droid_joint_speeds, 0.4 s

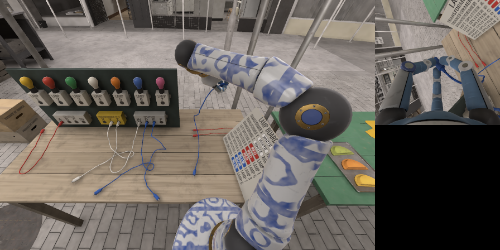R joints 37 28 82 89 -78 94 -62, 571 -1 461, 48 -61 -63, -7 69 -72, 12, tips 0 -12 145, 13 5 146, -15 7 146. Torso joints 569. Base. Head 0 46. Camera 21 151 775, 70 0 -72, 0 -100 0

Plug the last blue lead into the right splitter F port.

[0.03, -0.01, 0.04, -0.02, 0.01, -0.01, -0.05, 1.00, 0.000, 0.000, 0.000, 0.000, 0.000, 0.000, 0.000, 0.000, 0.000, -0.002, 0.000, 0.000, 0.000, 0.00, 0.00]
